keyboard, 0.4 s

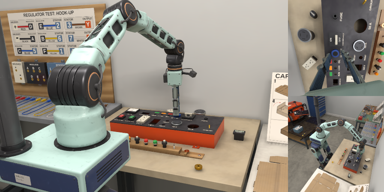R 118 461 1321, 0 100 0, -18 0 -98, 41. Base. Camera 560, -2 28 96, 100 6 0

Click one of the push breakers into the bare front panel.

> a21 r12 s68 q10 x3
